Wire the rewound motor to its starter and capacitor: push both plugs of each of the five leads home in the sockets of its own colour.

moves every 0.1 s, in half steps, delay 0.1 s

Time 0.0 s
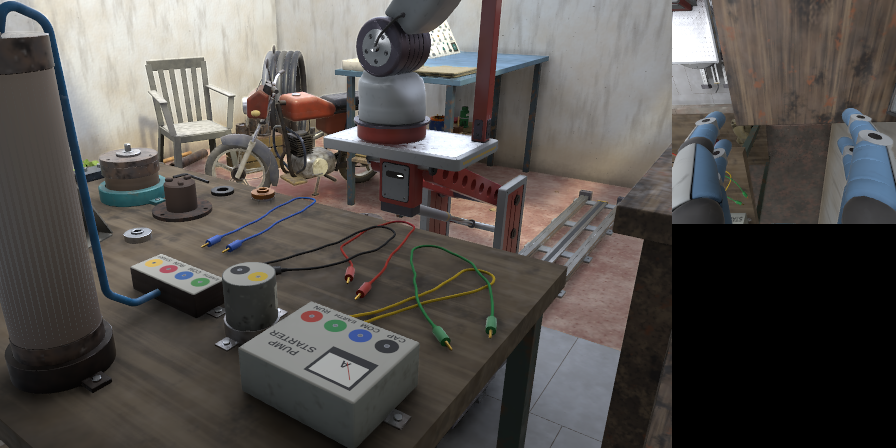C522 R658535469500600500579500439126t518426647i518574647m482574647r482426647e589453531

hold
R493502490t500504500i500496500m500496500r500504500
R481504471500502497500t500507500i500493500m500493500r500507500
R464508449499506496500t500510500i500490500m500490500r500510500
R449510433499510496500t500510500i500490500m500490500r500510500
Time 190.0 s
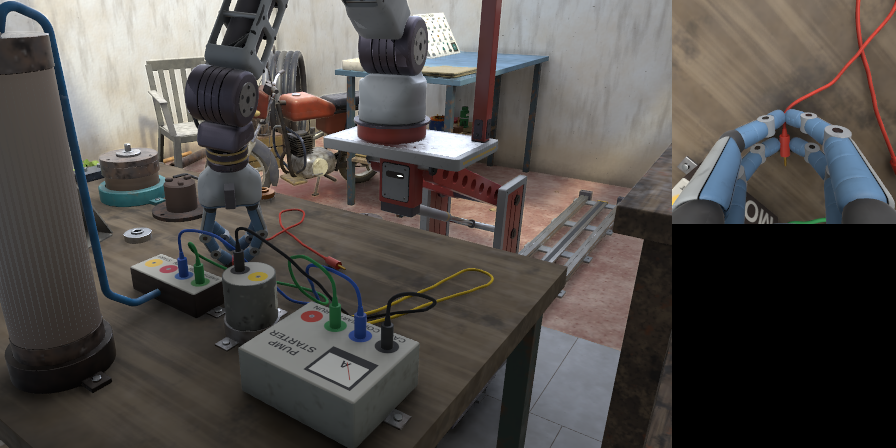C522 R459593459497598518599501516000t518495647i518508647m482513646r482487646e493463506

Ri500493499
Rt500503498i500495498m500500501r500501500
Rt500516491i500477488m500481492r500519492
Rt500528481i500461472m500465479r500536478
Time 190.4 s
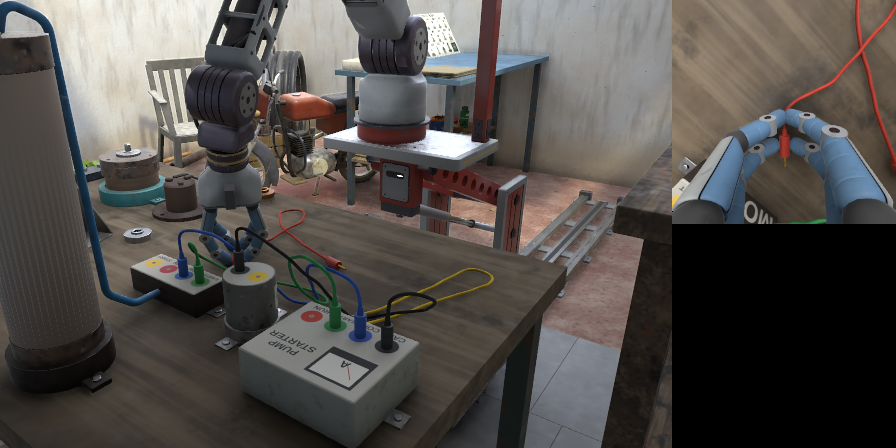C522 R459593459497598518599500516000t518496648i518507648m482513646r482487646e493464506

Rt500535474i500452459m500456467r500544467
Rm500457468
Rm500458469
R501500501
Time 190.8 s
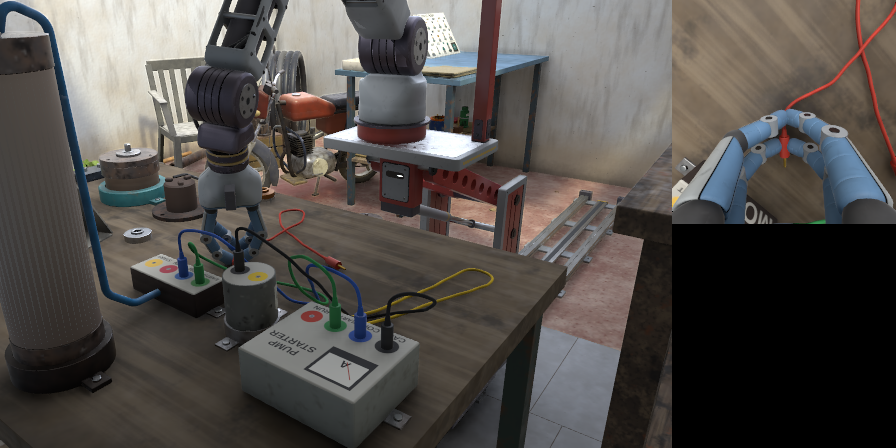C522 R459593459497598519599500516000t518498646i518507648m482510645r482490645e493464505

R500490500
R500476500t500532477i500453461m500459471r500541470
R499462499t500529480i500457467m500464476r500537475
R500462500t500525484i500461473m500469481r500533480
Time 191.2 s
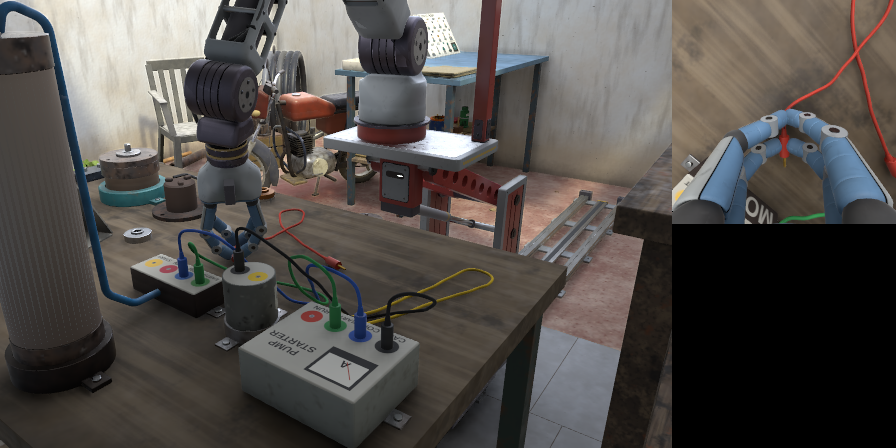C522 R459589459497598519599500516000t518499646i518507648m482510645r482490645e493461507

R500478500t500522487i500466478m500474486r500528485
R500494500t500518490i500471483m500479490r500522489
Rt500514493i500477488m500485494r500516493
Rt500509496i500484492m500491497r500510496
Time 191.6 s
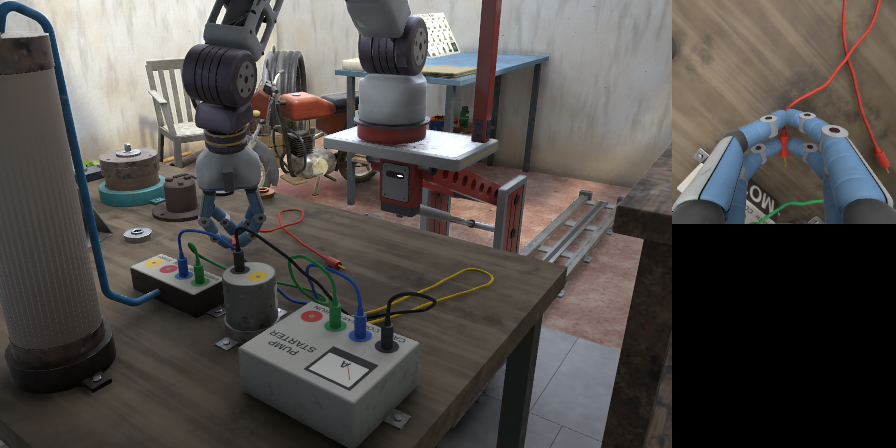C522 R459586459497598519599500516000t518498647i518507648m482511645r482489646e494460508

Rt500507497i500488494m500494498r500506498
hold
Ri500487494
R500494500r500507497
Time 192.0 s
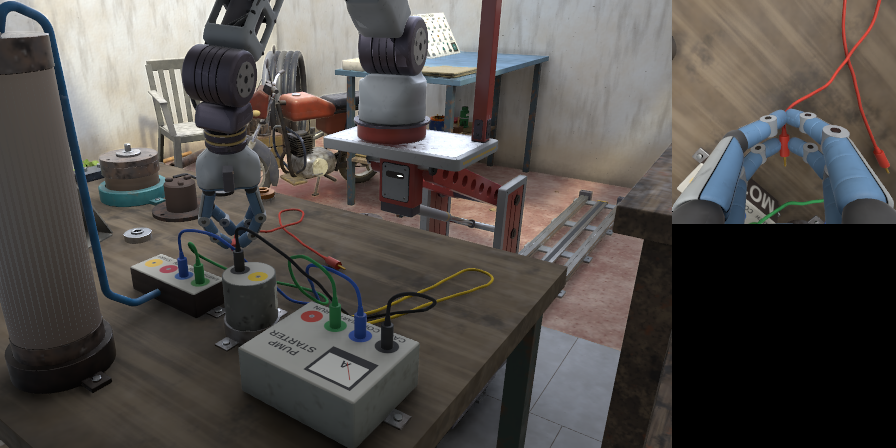C522 R459586459497598519599500516000t518497647i518508648m482512646r482488646e494460508

R500486500
R500480500500506497500
R500478500497512494500
R500476500498522489500
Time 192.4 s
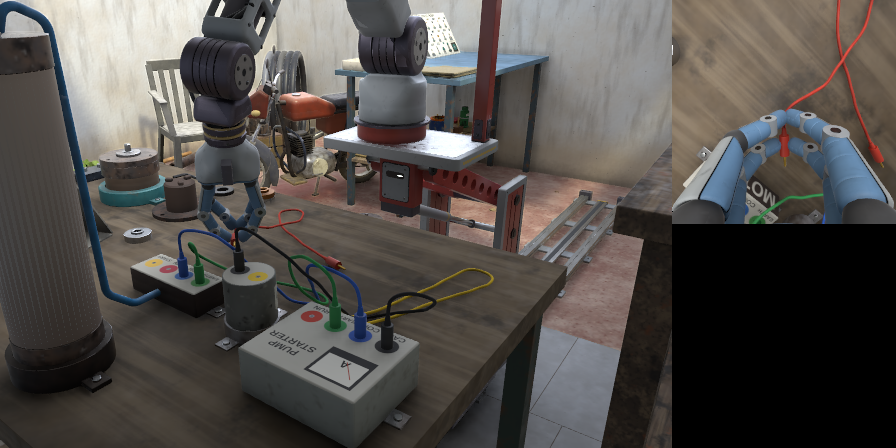C522 R459583459499598519599498512000t518497647i518508648m482512646r482488646e494458510

R500474500499530484500t500505498i500490496m500497499r500504499
R500476500498534480500i500491496
R500476500497536479500t500504498
R499474499497536479500
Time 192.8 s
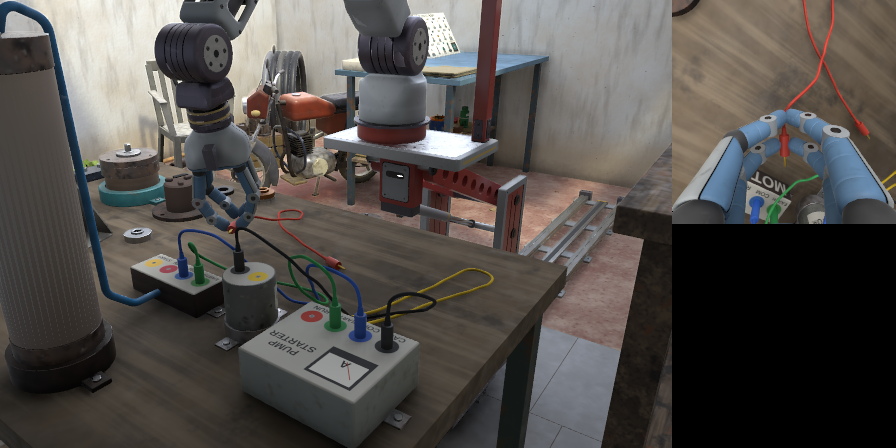C522 R460578459513598516599488492000t518497647i518508648m482512646r482488646e491458512

R499476499498534477500i500492496
R499476499497534476500
R499476499497534476500t500504497
R497476497497534476500
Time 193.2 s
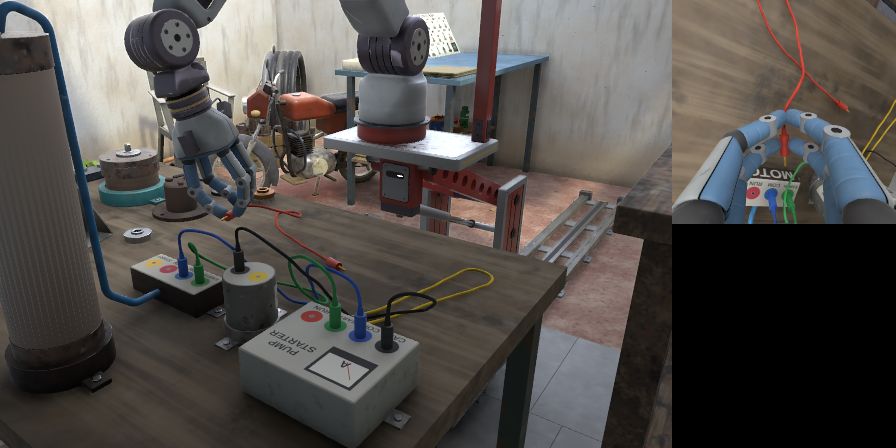C522 R460572458534594507589470466000t518497647i518509648m482512646r482488646e485458516

R496476496494532476500t500503498
R494478497494532476500i500493497
R496476496494532476500
R495478494494534476500t500503498
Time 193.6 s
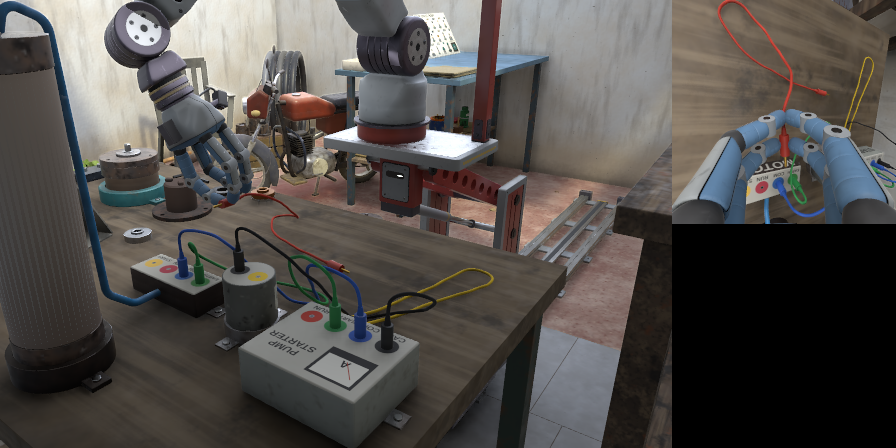C522 R460568457548588495575456450000t518496646i518508647m482512646r482488646e481458519

R493478493494534476500i500494497
R492478491494534476500
R493480490494532476500
R493482490494532476500
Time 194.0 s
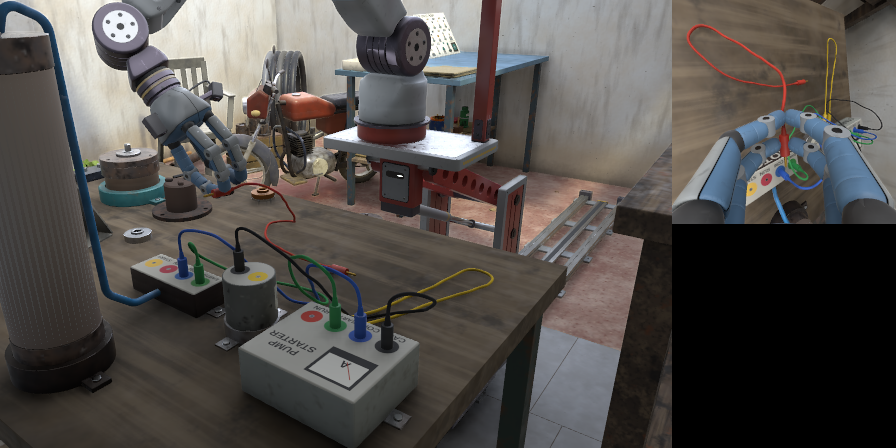C522 R459562455560577476550441436000t518496646i518508647m482512646r482488646e475458524

R492482488492534477500t500503498
R489484485492534477500
R488486484494534479500
R489490483495534477500t500502499i500495498
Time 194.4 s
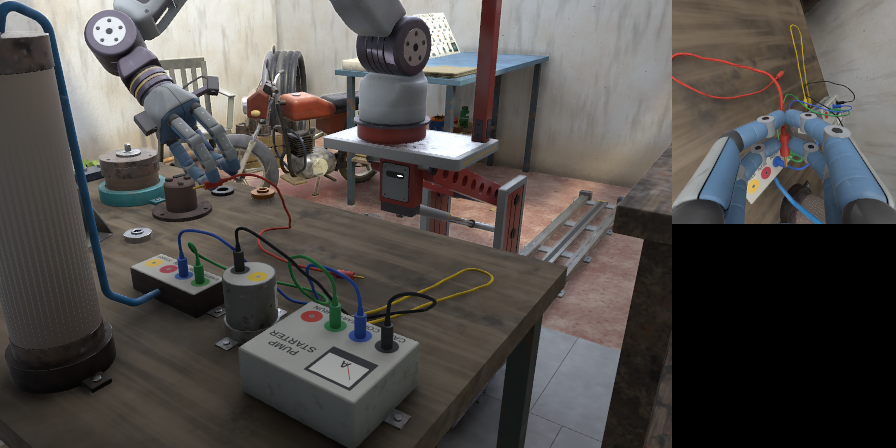C522 R457559451563565458523432430000t518495646i518508647m482512646r482488646e472458527

R489488483495534477500
R487492480494534476500
R487494480497534476500
R485498481497534476500
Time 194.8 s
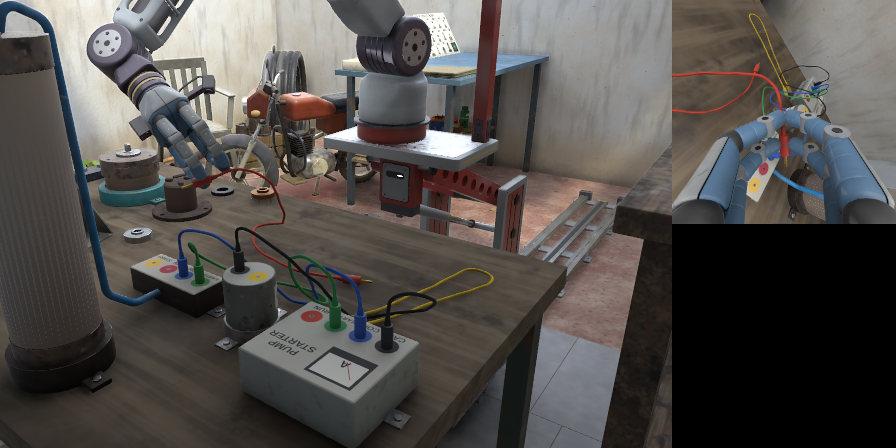C522 R454557447560553441494428430000t518495646i518508647m482512646r482488646e470459528

R487498480497534476500
R487500480497532476500i500496498
R487500480497532476500
R485504478497532473500
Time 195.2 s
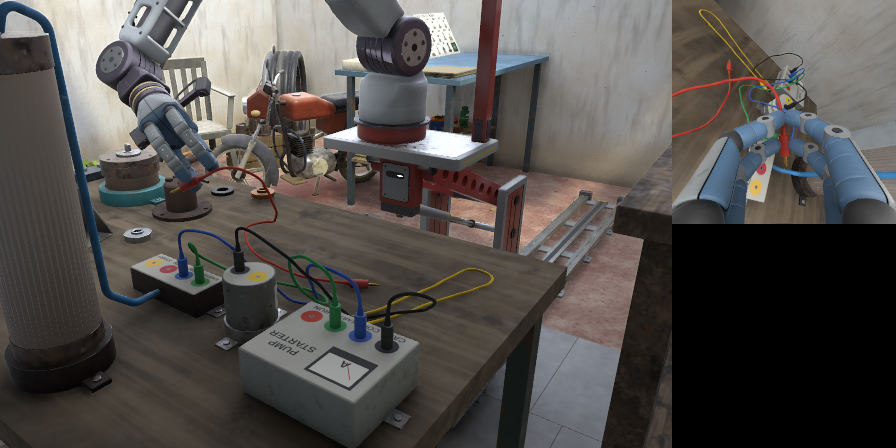C522 R451556442553542426466430437000t518495646i518508647m482512646r482488646e468460529

R485506478497532473500
R485508481497530473500
R486506483495530472500
R486510483497530470500
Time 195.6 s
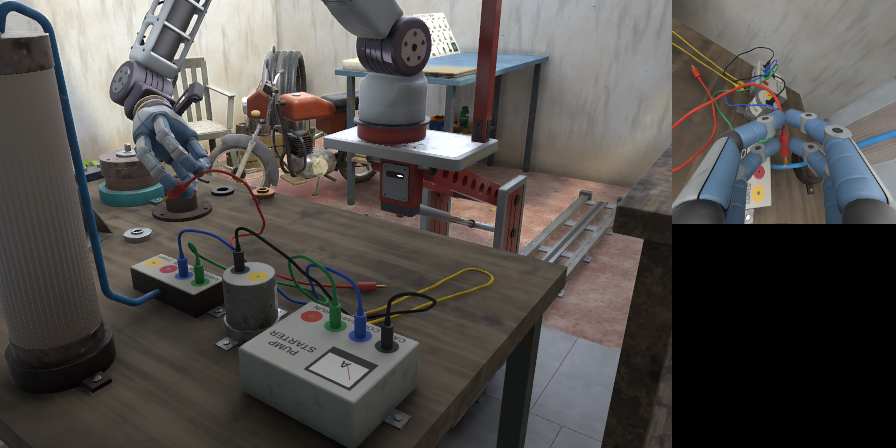C522 R448557438542530415440438449000t518495646i518508647m482512646r482488646e466463527

R486514483497530470500
R488516484497528470500
R489518485495528472500
R489520488494528470500
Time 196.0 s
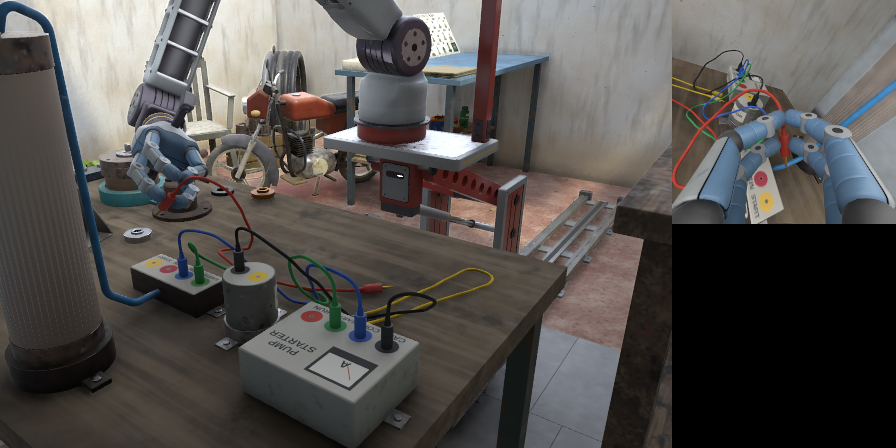C522 R445560434529520407420452465000t518495646i518508647m482512646r482488646e465467525

R490522490494528470500
R493524493494528470500
R495524494494528470500
R494524497494528470500
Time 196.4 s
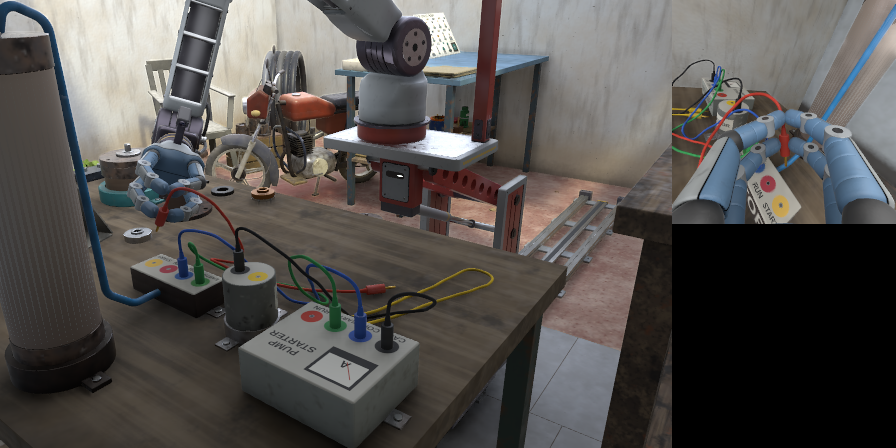C522 R442564432513511402406470484000t518495646i518508647m482512646r482488646e464472521

R494524497493528471500
R497526497491528473500t500502498
R499526499491530473500i500496498
R500526500491528476500
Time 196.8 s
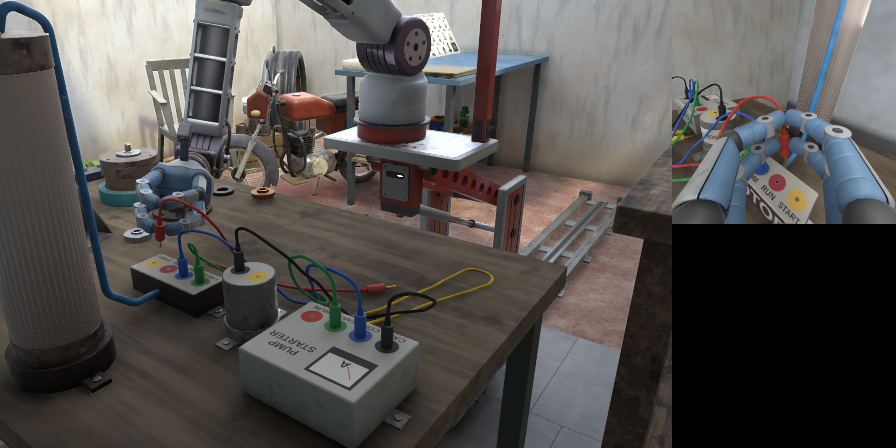C522 R441570432495505400401490505000t518495645i518508647m482512646r482488646e466477515

R500524503492526480500t500502499
R501520501495518486500
R500508500
hold
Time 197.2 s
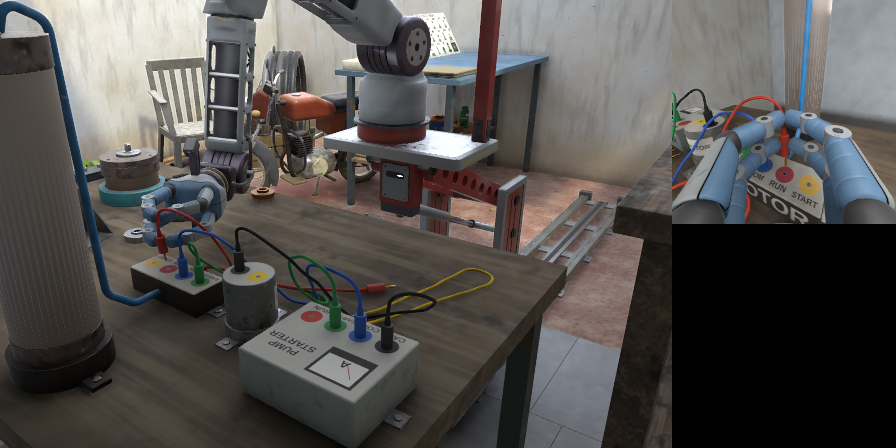C522 R441573432482502402402500518000t518495645i518508646m482512646r482488646e468480511

hold
hold
hold
hold
Rt500502499
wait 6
Rt500501500i500498499
Rt500496500i500502500m500497499r500503499
Rt500494501i500503501m500501500r500499500
Rt500493500i500503500m500498499r500502499
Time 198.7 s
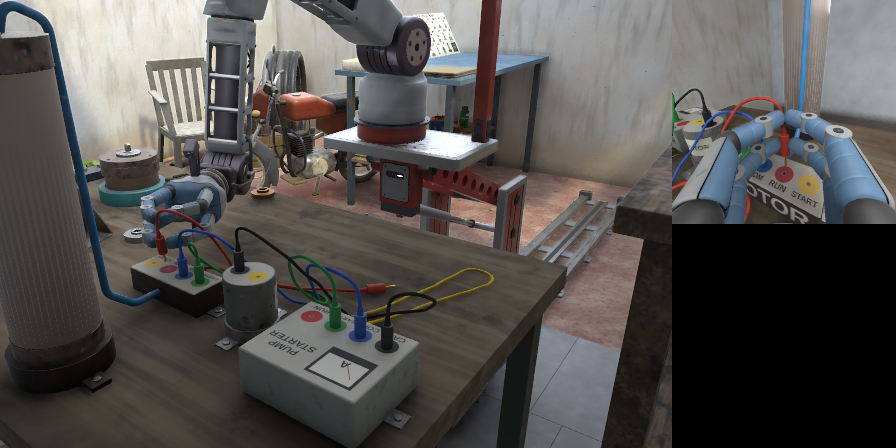C522 R441573432482502402402500518001t518492645i518509646m482513647r482488646e468480511

Rt500507495i500487492m500482492r500517492
Rt500522487i500469479m500466480r500533480
Rt500531479i500459466m500455466r500544466
Rt500525484i500466474m500459471r500541471
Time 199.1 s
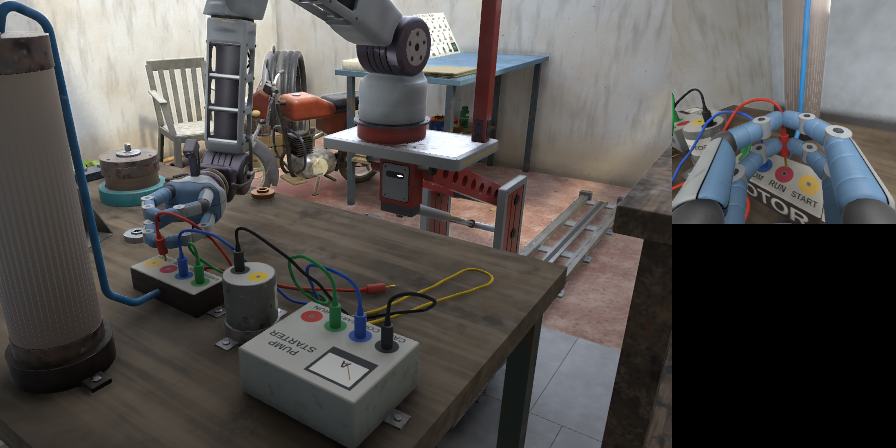C522 R441573432482502402402500518000t518494643i518504643m482510645r482491645e468480511

Rt500518489i500474482m500467479r500533479
Rt500511494i500482490m500476487r500525487
Rt500504498i500491496m500484493r500516493
Rt500497501i500501501m500494498r500506498
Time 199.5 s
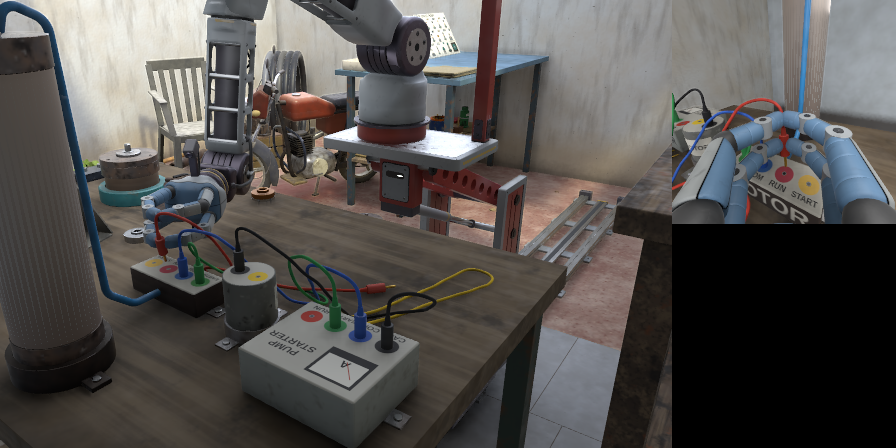C522 R441573432482502402402500518000t518494643i518504643m482510646r482490646e468480511

Rt500495502i500506503m500498499r500503499
Rt500495501r500503499
Rt500500499i500501500m500493497r500507497
Rt500502499i500497498
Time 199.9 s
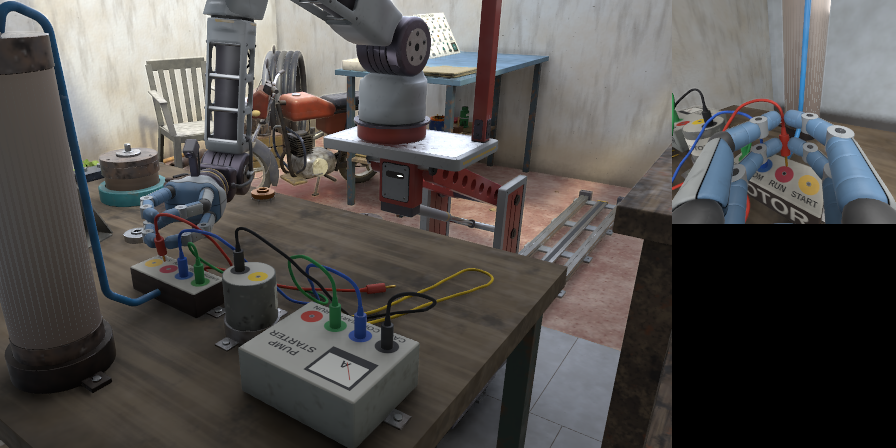C522 R441573432482502402402500518004t518489644i518509645m482512646r482490646e468480511

Rt500504500i500495498
Rt500504500i500495499
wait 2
Rt500500501i500500501m500496499r500503499
Rm500496498
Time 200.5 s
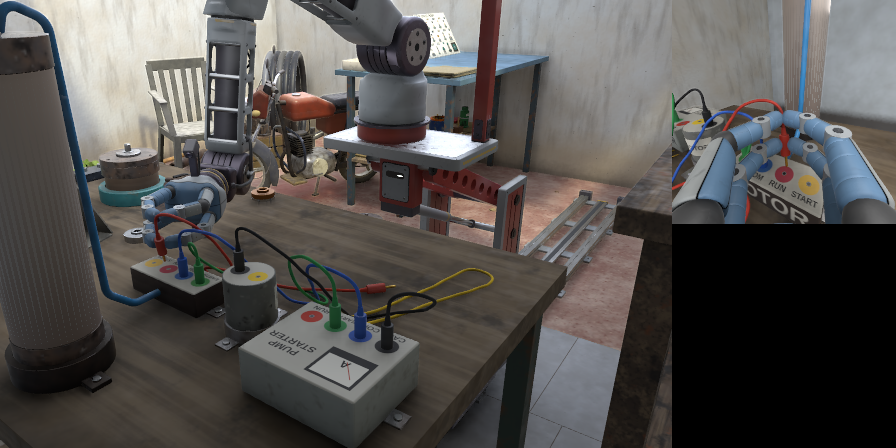C522 R441573432482502402402500518000t518492644i518506645m482511646r482490646e468480511

hold
Rt500504499i500495498m500492497r500507497
Rm500492497
hold
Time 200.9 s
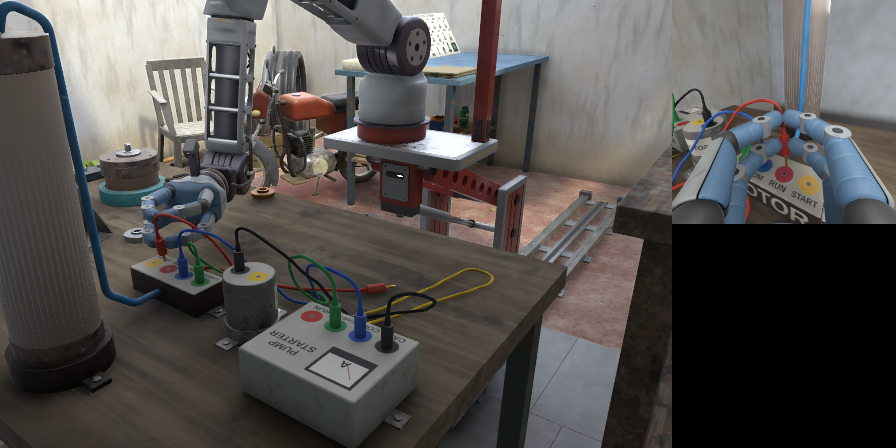C522 R441573432482502402402500518000t518492645i518506646m482512646r482490646e468480511

Rt501500500i500499500m500496499r500503499
hold
hold
Rt500501500i500498499m500496498
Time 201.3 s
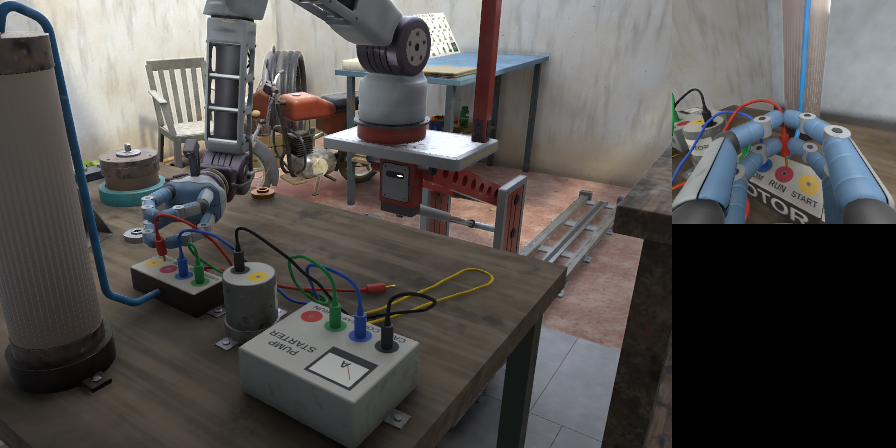C522 R441573432482502402402500518000t519492645i518506646m482512647r482490646e468480511

Rt500504498i500495497m500492496r500507497
hold
Rt500502499i500498499m500496498r500504498
Rt500501500r500503499
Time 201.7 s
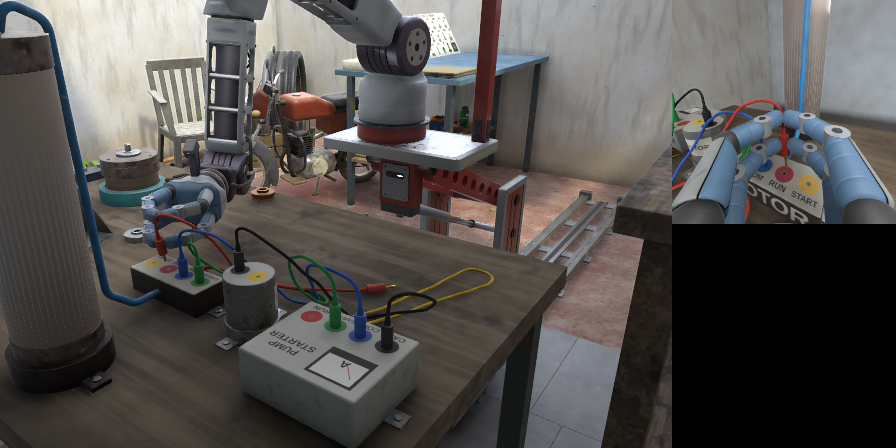C522 R441573432482502402402500518000t519493645i518506645m482511646r482490646e468480511

hold
Rm500496499
hold
hold
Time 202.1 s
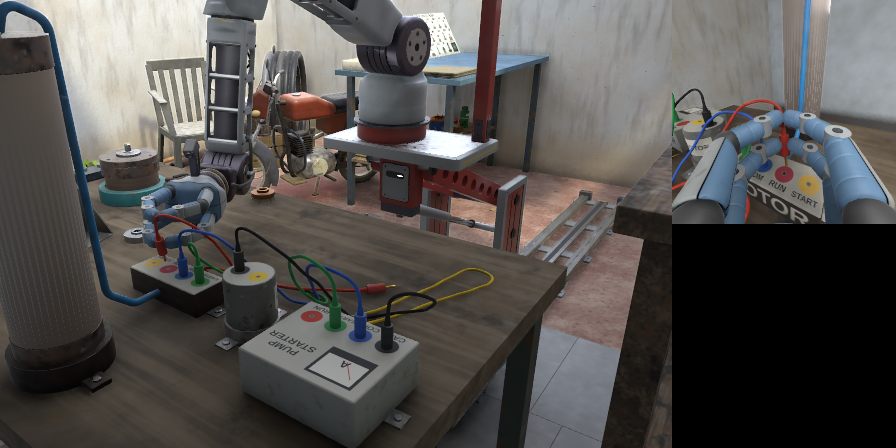C522 R441573432482502402402500518000t519492646i518506645m482511646r482489646e468480511

hold
hold
Rt500502499i500497499
hold
hold
Rt500502500
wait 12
R501498507501502499500
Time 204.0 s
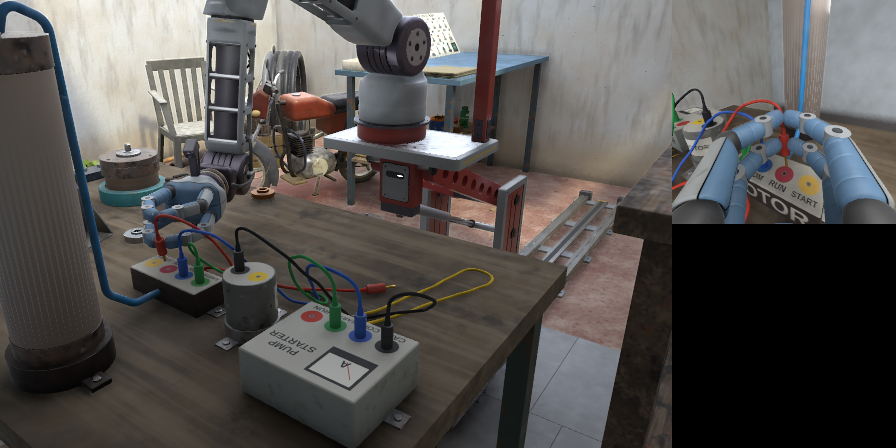C522 R441573432482502402402500518000t519493646i518506646m482511646r482489646e468480511

R504494513501500499500
R505492517506494503500
R505494517510486510500
R506492516514480517500
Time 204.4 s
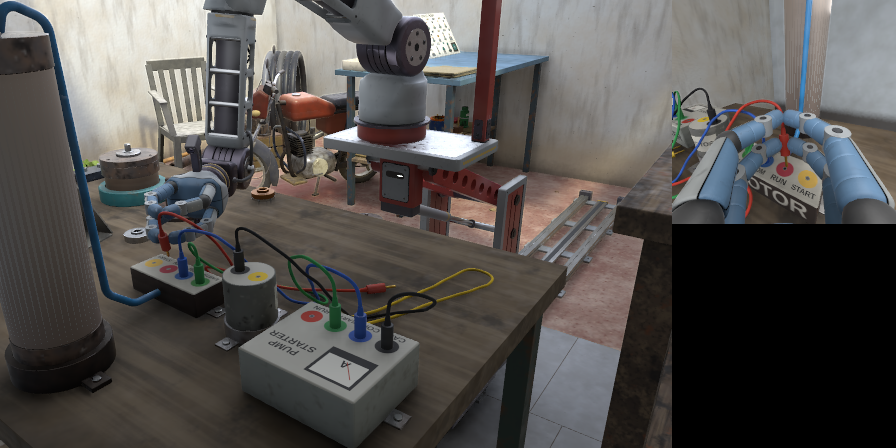C522 R442572435486505401401497514000t519493646i518506646m482511646r482489646e467477514

R505496514516474520500
R505494514516472523500
R506496516515472525500
R509496516515472525500
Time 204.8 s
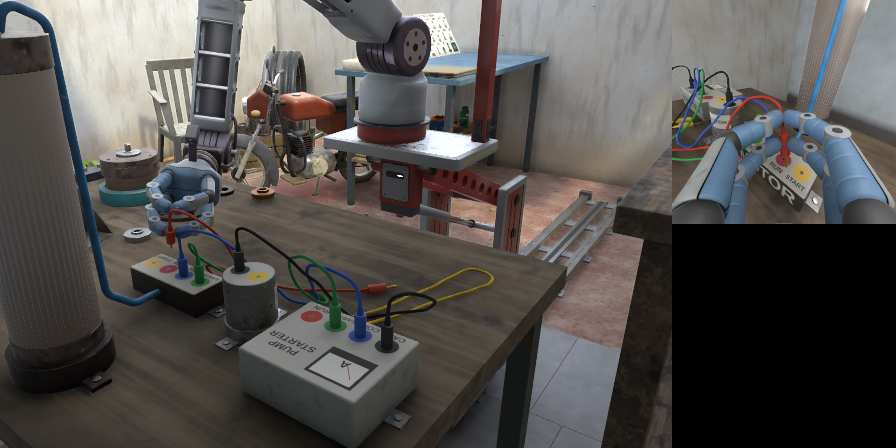C522 R444571438503515401402481494000t519493646i518506646m482511646r482489646e465472520

R508498517515472525500
R509498516513472526500
R509498516512472527500
R509498516512470527500
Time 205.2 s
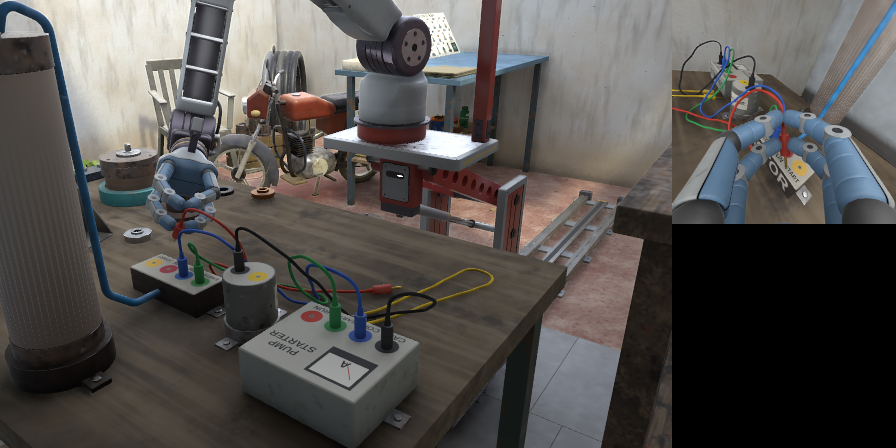C522 R446571442518527405410465473000t519493646i518506646m482511646r482489646e464468525

R511498515512470527500
R511498515510472526500
R512500516510472526500
R509502516510470526500
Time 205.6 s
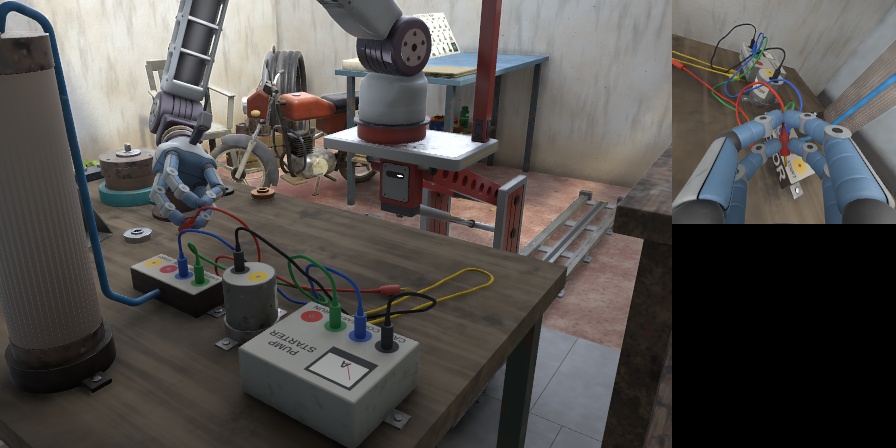C522 R449571445531539413426452453000t519493646i518506646m482511646r482489646e465464528

R509500516509470524500
R509502516509470524500
R511502515509470524500
R512502516509470524500
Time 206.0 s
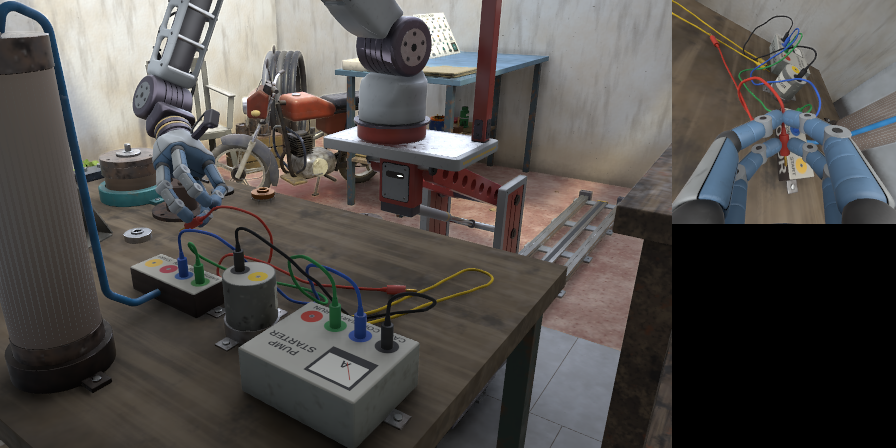C522 R451572449541550424448444435000t519493646i518506646m482511646r482489646e467461529

R512500516509470524500
R512500516509468524500
R511502515510468523500
R511504515510468523500
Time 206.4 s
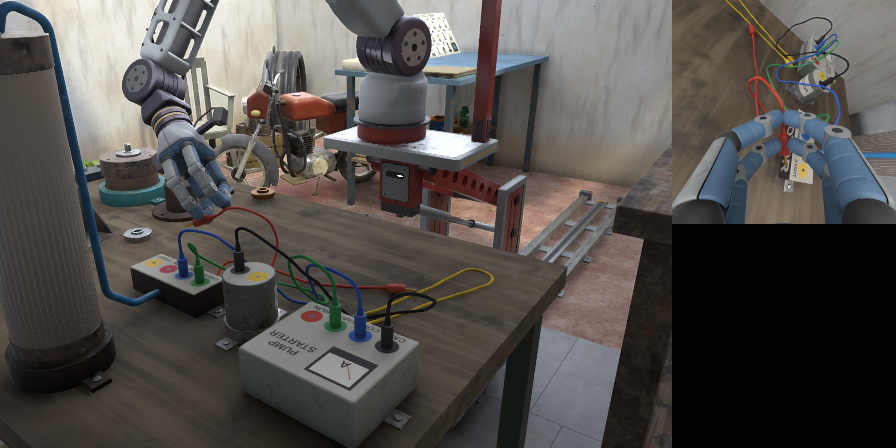C522 R454573452547562437473442423000t519493646i518506646m482511646r482489646e469459529

R511504515510470523500
R511504515510470523500
R511504515512470524500
R511508515512468524500
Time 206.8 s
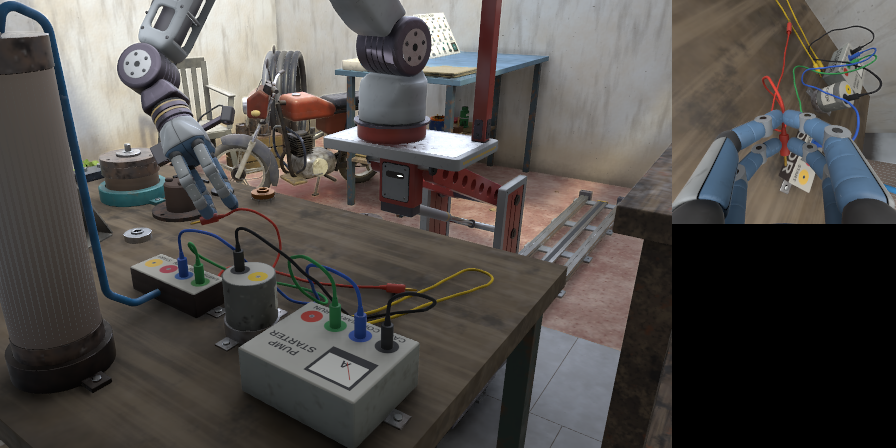C522 R456574456547575453501446416000t519493646i518506646m482511646r482489646e473456528

R511508515512468524500
R511508515510470523500
R511508512510470523500
R509512513513470523500
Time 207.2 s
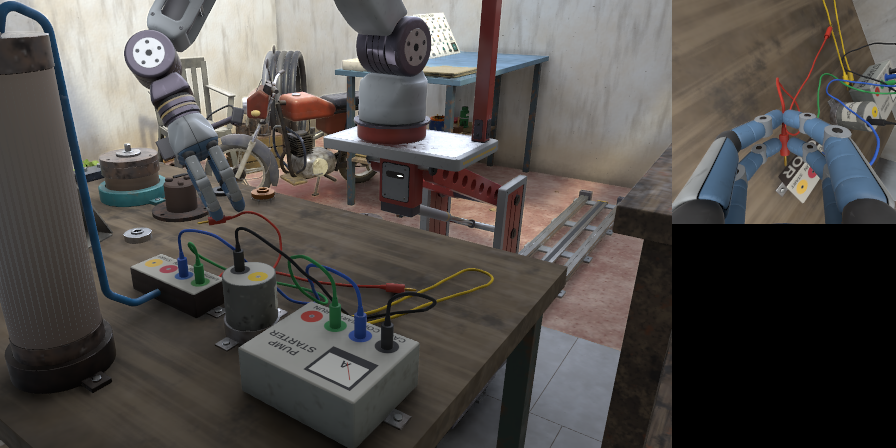C522 R458576459542585469528455415000t519493646i518506646m482511646r482489646e478454526

R508512512512470524500
R508512512512470524500
R508514512512470524500
R508516509509470524500
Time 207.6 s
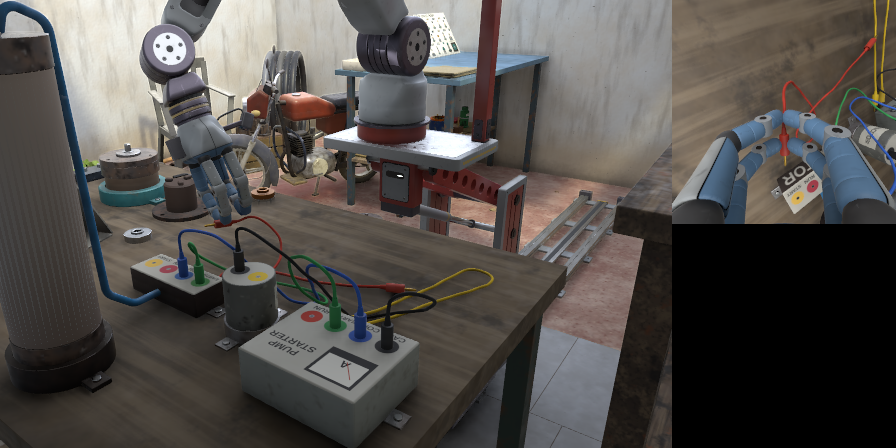C522 R459579462532594485552470420000t519493646i518506646m482511646r482489646e483453522

R505518509509468524500
R505518506509468524500
R503520506508468523500
R503520506508468523500
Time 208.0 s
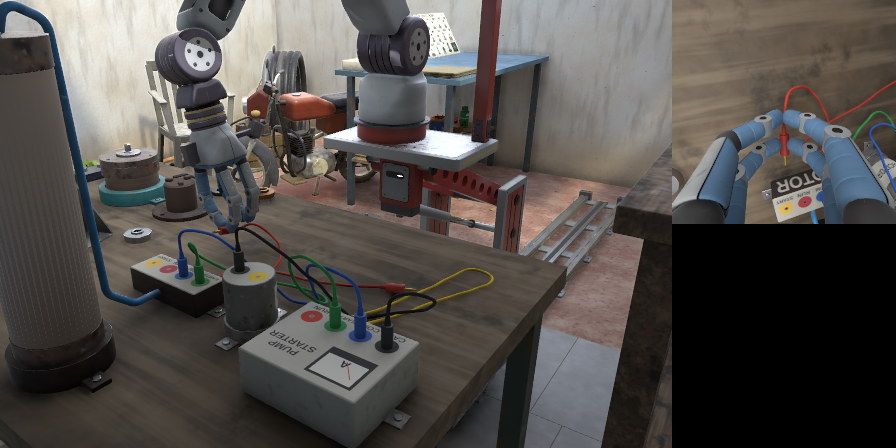C522 R460582464519598495571483432000t519493646i518506646m482511646r482489646e486453520

R503520506508468523500
R503518503505472520500
R501518501504476516500t500502499r500503499
R500512500503486509500
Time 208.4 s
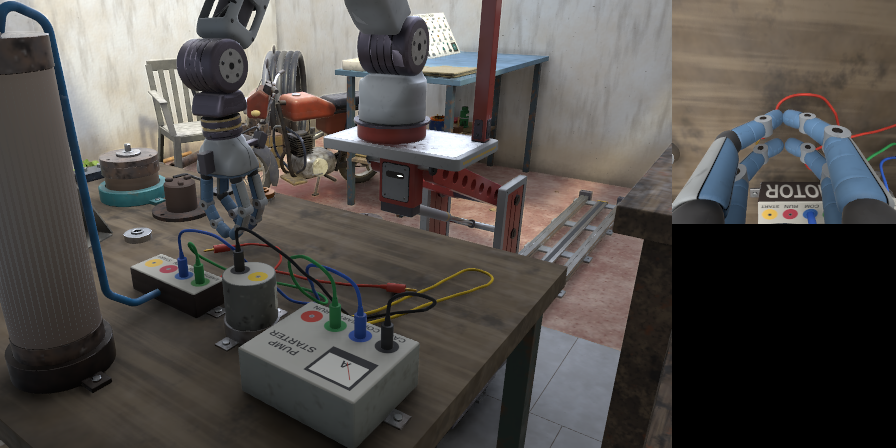C522 R460587465504600503586498450000t519493646i518506646m482508645r482492645e491453516

R500504500t500500501i500501501m500502501r500498501
Rt500503501i500498501m500498502r500501502
hold
Rm500496501r500503501
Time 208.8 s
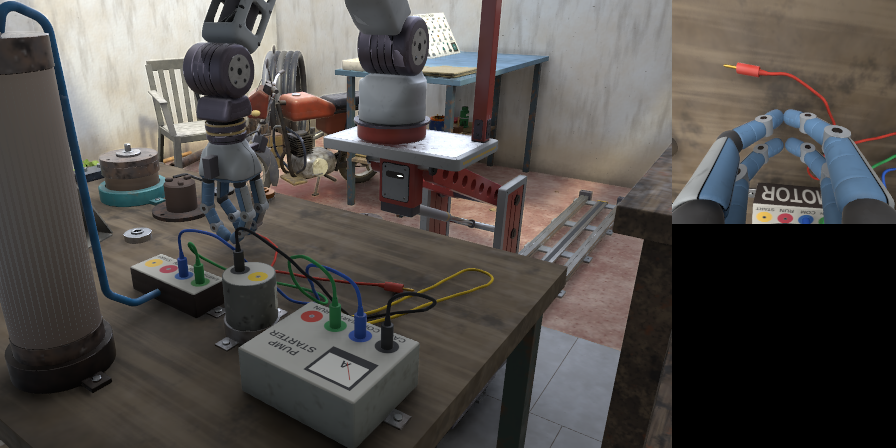C522 R460587465503600503588499452000t519494647i518507647m482508647r482492647e491454516

Rt500504499i500496499m500497499r500503499
Rt500505497i500493497m500495497r500506497
Rt500505498r500505498
Rm500495498r500505498
R500498500500502500500i500493497m500495498
R503488500499512501500t500499499i500498498m500500499r500500499
R504478502499522501500t500490499i500508499m500508500r500492500
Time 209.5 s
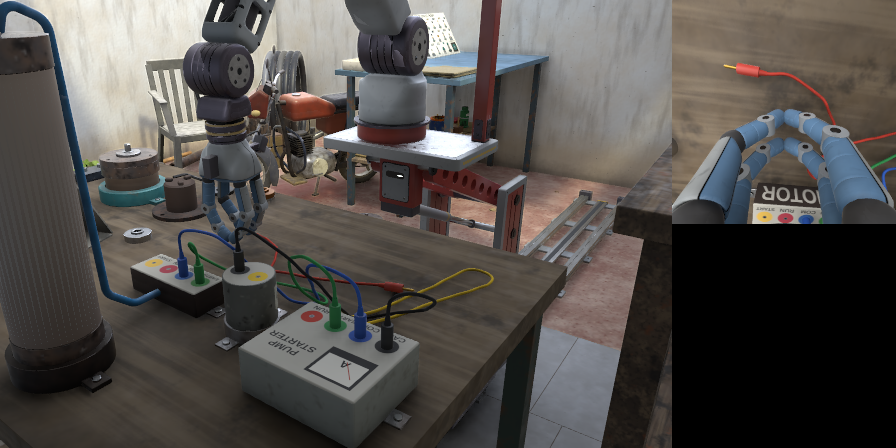C522 R460587465503600503587499451000t519495647i518507647m482506647r482494647e492453516

R504472502499532501500t500486499i500513500m500513500r500487500
R504472504500538500500m500512500
R505472506500540500500
R505476509500540500500m500504500
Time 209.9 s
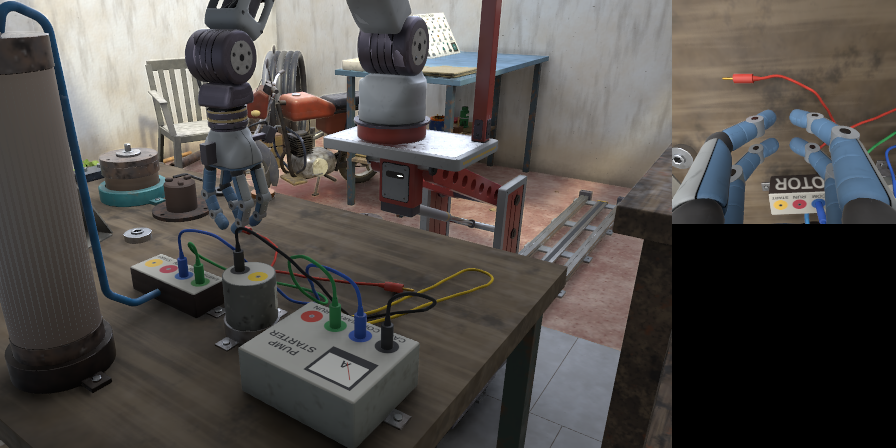C522 R461581466502600502573500432020t519481646i518518647m482517646r482482646e494449520

R505478512499540499500
R505480517499540499500r500499500
R505484520500540500500
R505488520500538500500
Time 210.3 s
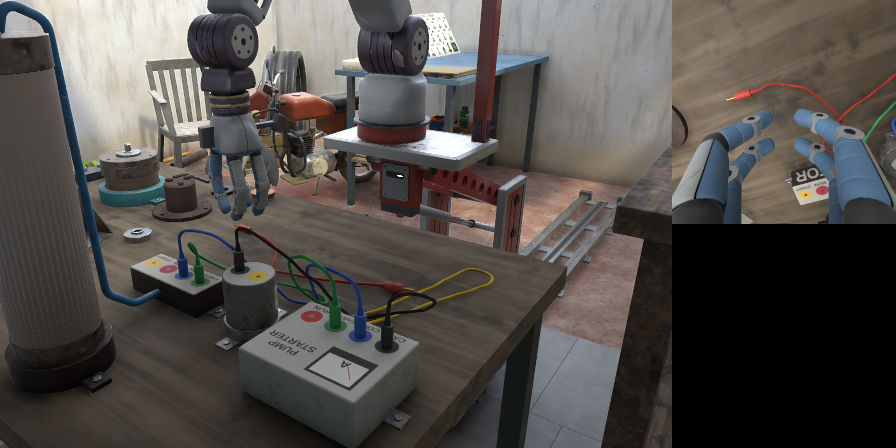C522 R462577468503600501553499416023t519480646i518520647m482520646r482480647e495446523

R505492520500538500500
R505494523500540500500
R505498523500540500500
R502500523501540499500
